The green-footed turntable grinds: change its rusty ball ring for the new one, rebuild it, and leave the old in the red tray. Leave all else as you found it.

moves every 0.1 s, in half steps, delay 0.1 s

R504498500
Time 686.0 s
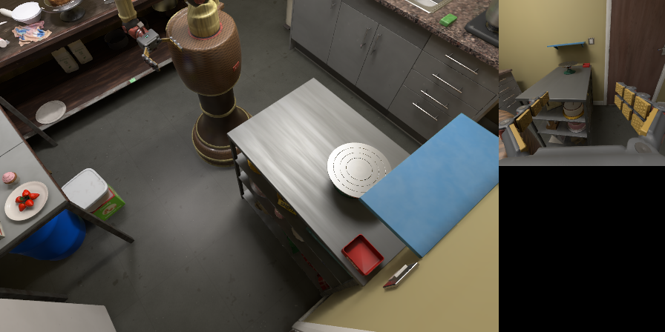C561 R401714510572516432430506428132e372600563

B500498500
B500493500
R502498500 B499486500
R500498498 B498479500
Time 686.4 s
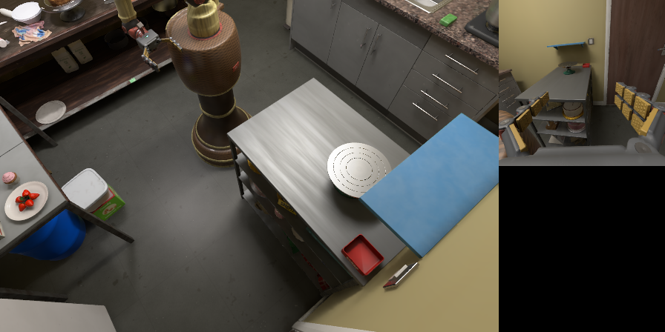C561 R401714508571516432430506428132e370600560

B498472500
B498466500
B498461500
B497457500
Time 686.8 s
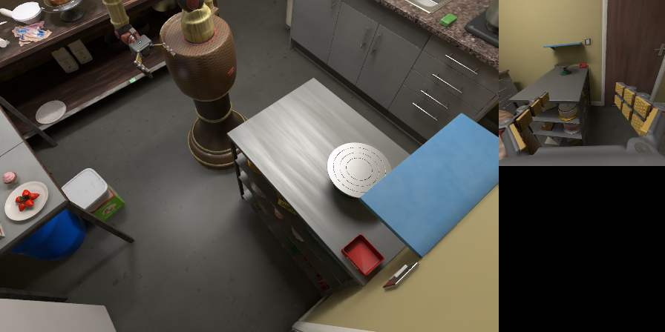C561 R392714496571516432430506428132e362600549

B497453500
B497451500
B497449501
B496449501
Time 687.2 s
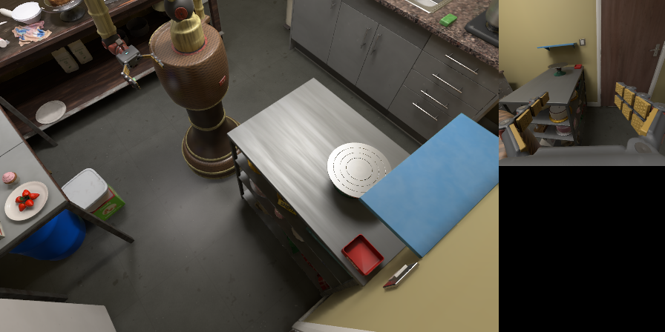C561 R380714478572516432431506428132e351600531

B496450500
B497452500
B497454500
B497457500
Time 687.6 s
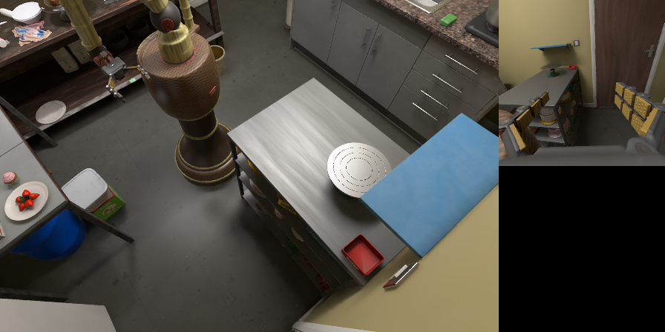C561 R370714463572516432431506428132e342600518

B498462500
B498468500
B498474500
B498480500
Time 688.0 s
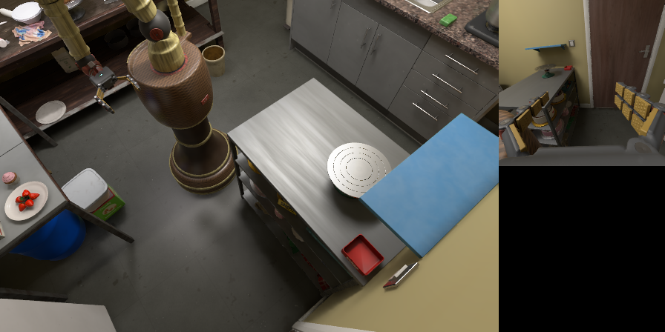C561 R361714449572516432431506428132e331600502

B499488500
B500495500
B501497502
B501495505
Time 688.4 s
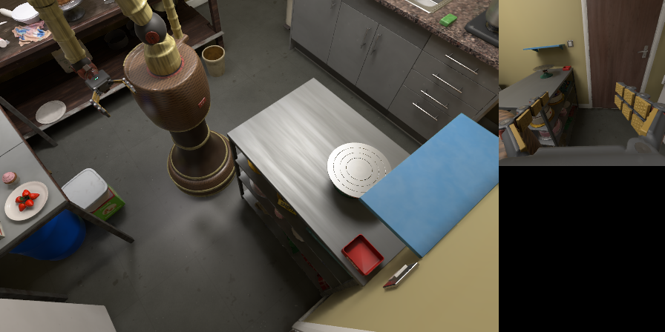C561 R359714446572516432431506428132e329600499

B501492508
B502488511
B503483515
B504479519
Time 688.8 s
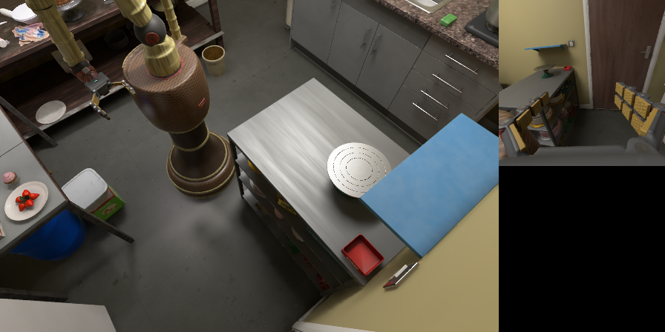C561 R360714441574516435433506426132e328600492

B504476523
B505472526
B506468529
B506465531
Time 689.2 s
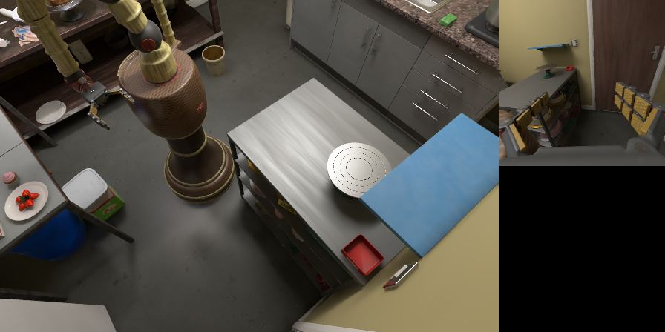C561 R362714430578516439438506422132e327600481

B507462534
B508459538
B508456541
B509454543
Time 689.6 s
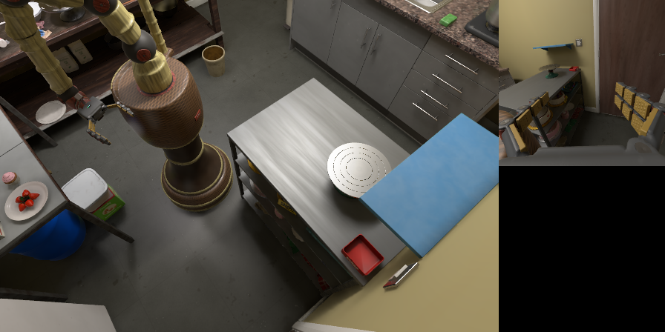C561 R367714409585516450448506415132e326600454

B510451545
B510448547
B510446549
B511445551
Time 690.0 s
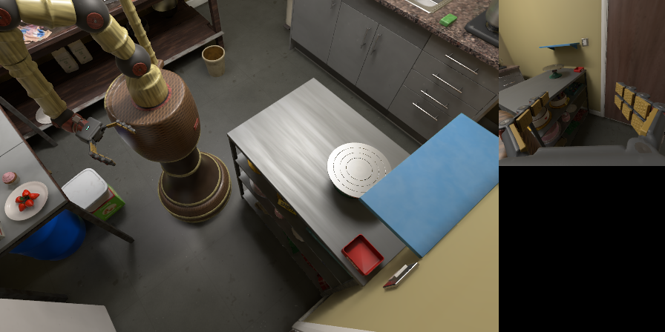C561 R376714386591516462460506408132e329600425

B512443553
B512441554
B512440555
B512439556
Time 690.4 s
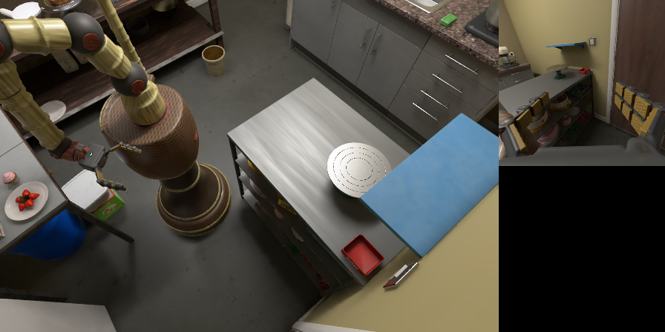C561 R390714362596516477476506403132e338600393

B513438557
B513438557
B513438557
B513438558
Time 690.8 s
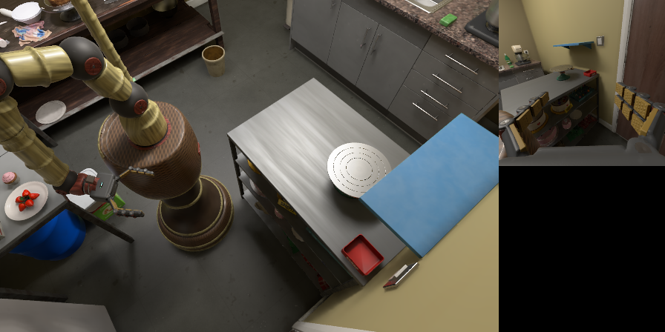C561 R409714339598516494493506400132e353600361

B513438558
B513438557
B513438556
B512440555
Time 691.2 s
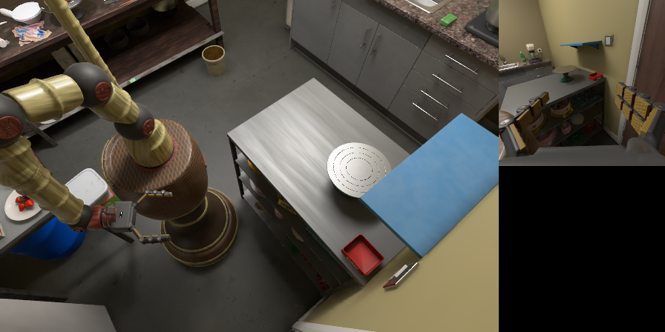C561 R429714322598516509508506401132e368600339

B512441554
B512442553
B511444551
B511446549
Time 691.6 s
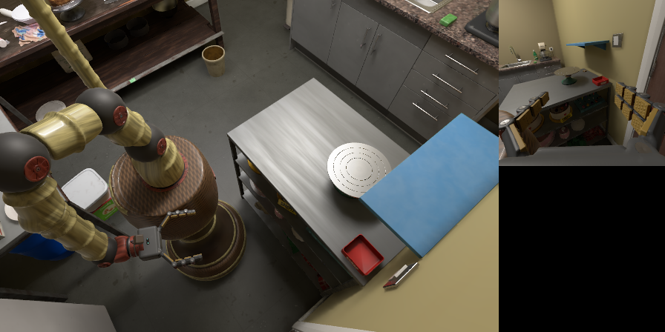C561 R453714307596516524524506403132e390600313

B510448548
B510451546
B509453543
B509455541
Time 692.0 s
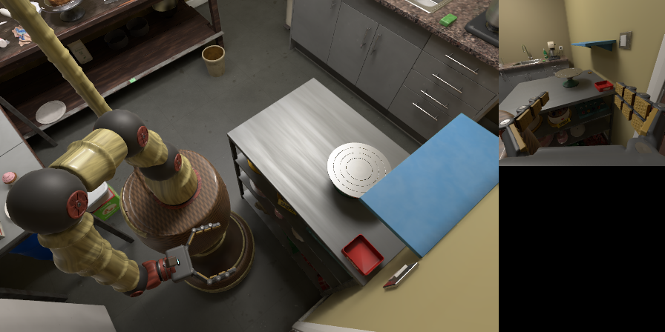C561 R476714298591516538537506407132e413600295

B508458538
B507462535
B506465533
B506468530
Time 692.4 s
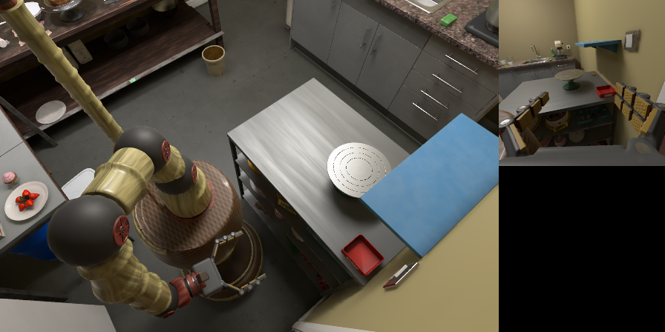C561 R495714293586516548547506412132e433600282

B505471526
B505475523
B504479520
B503482516
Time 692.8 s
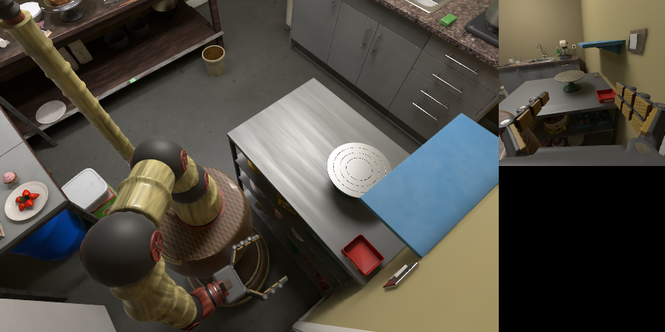C561 R509714290582516555554506416132e451600273

B502486512
B502490509
B501494506
hold
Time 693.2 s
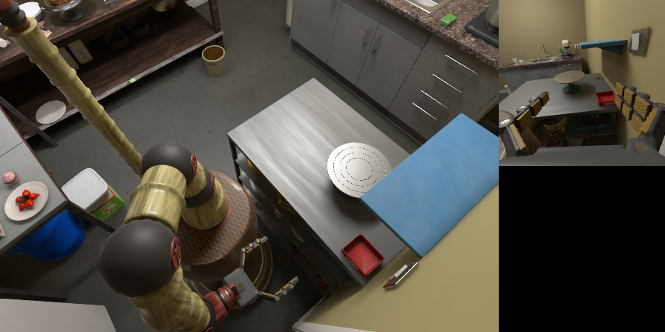C561 R514714290581516557557506418132e456600271

hold
R501498504498500500460
R508498508495500503460
R518496516492498508460
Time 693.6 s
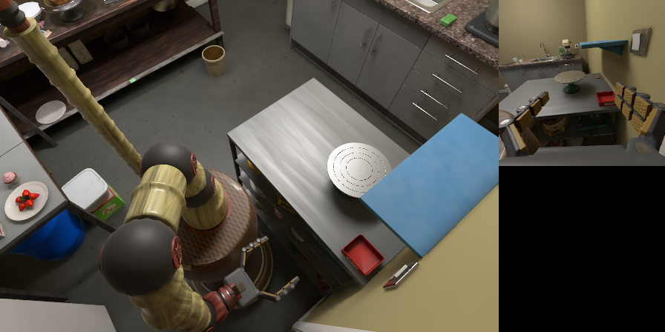C561 R515714290580518557557506418132e457599272

R532496529485498516500
R541496541477498522500
R543498549473496523460
R542500553471496526460
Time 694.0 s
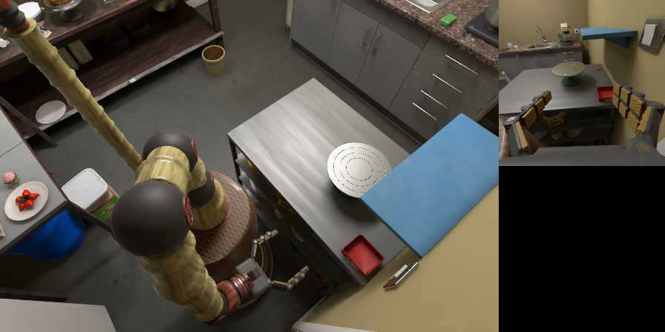C561 R522714296576534555558503419121e462591283

R538504554471496526460
R533506556471496524460
R529508559470494522460
R525510560470494522460
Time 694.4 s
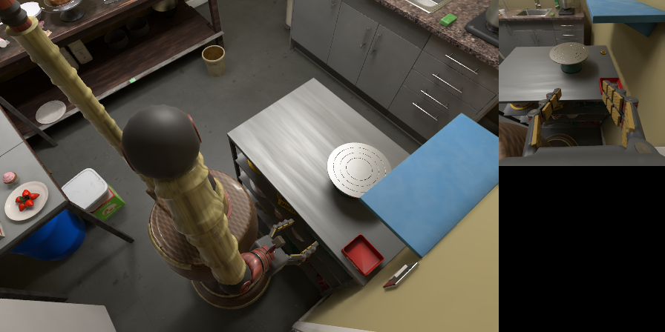C561 R530716308565558548561497421084e465580307

R524512562470494520460
R521514561469496518465
R517512560471498516500
R517510558472498513500
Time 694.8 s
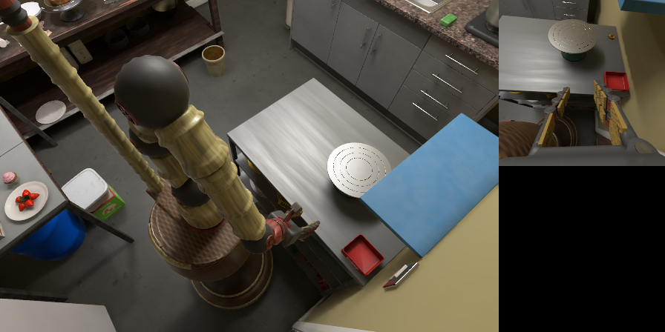C561 R535720321553577535565489425048e460575326

R517510558473498509500
R520510555475500506500
R520510555476502504500
R520510555476502502500
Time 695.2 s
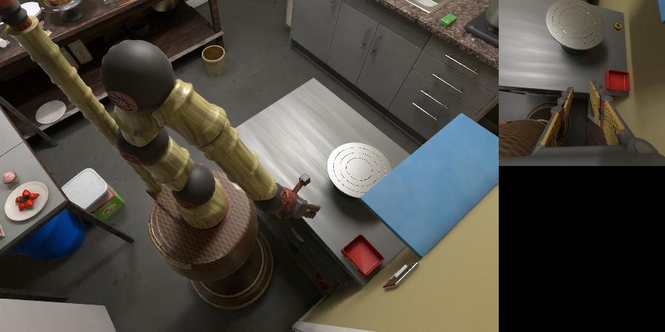C561 R539723333547586518567479428036e454574334

R518508555477502500500
R519508557477502498500
R521510559476504496500e520522507
R521512561476504494500
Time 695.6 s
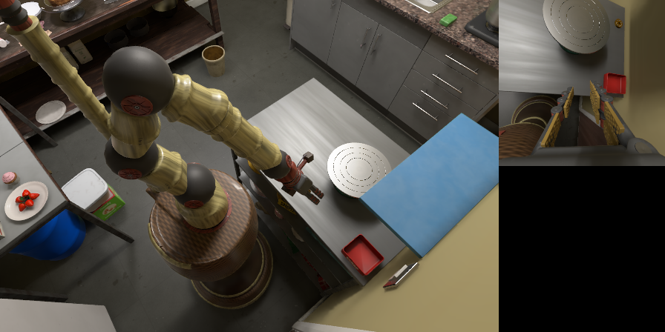C561 R544725345547588500565466432036e452577335

R527516565476502487500
R525518568474502486500e555532546
R521518569473502482500
R522522571472502480500
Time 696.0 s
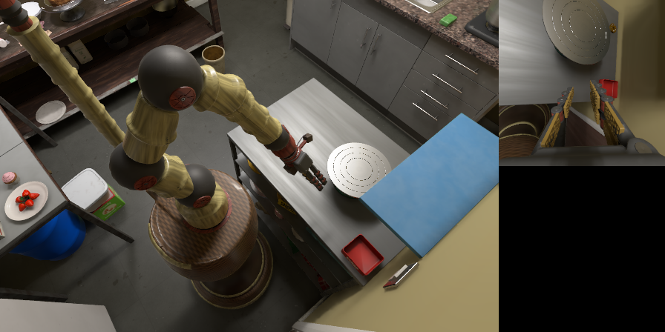C561 R550730361556580479558444441036e467584345

R520524569474500478500
R517524566473498476500
R512524563475498473500
R511526561475496473500
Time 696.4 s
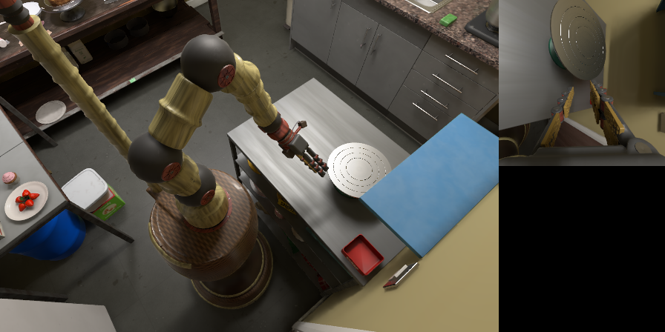C561 R554736376569563464546424455036e478597367

R509528560475496473500
R508530558477494473500
R508532558477494473500
R508534556477494473500
